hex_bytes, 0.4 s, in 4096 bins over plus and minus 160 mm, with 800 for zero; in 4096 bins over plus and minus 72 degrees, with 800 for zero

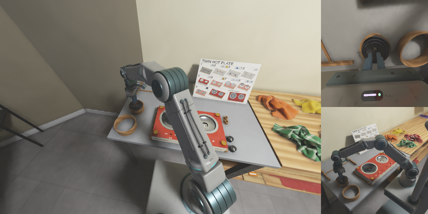R -182 542 541, 0 100 -1, -18 -1 -98, 12. Base. Camera 633, 0 75 66, 100 0 0

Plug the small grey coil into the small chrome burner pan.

81981896080D7FF7F2E2E800800800
